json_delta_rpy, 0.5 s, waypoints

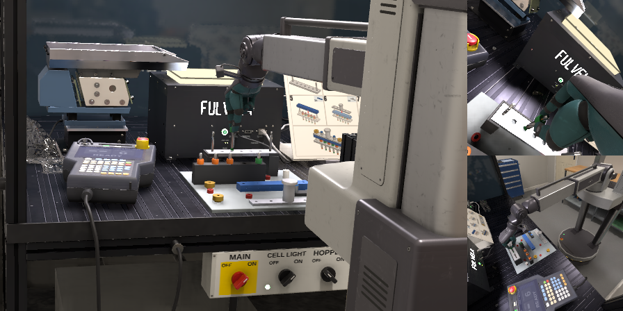R 900 93 131, -1 0 -100, 100 0 -1, 0, tips 16 38 122, 16 62 122, 7 33 70, -8 28 65, -17 31 56. Base. Camera -886 638 509, 93 -29 -23, -28 -96 6

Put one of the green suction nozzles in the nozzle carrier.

{"arm": {"position": {"x": -0.8, "y": 0.8, "z": -8.5}, "thumb": {"thumb_x": 3.2, "thumb_y": 32.1, "thumb_z": -18.1}, "index": {"index_x": 6.9, "index_y": -35.1, "index_z": -15.4}, "middle": {"middle_x": 0.0, "middle_y": 0.0, "middle_z": -0.1}, "ring": {"ring_x": -0.2, "ring_y": 0.0, "ring_z": -1.0}, "little": {"little_x": 0.5, "little_y": 0.0, "little_z": 0.9}}, "base": {"forward": 0.1, "left": 0.2, "turn_left": 0.0}}
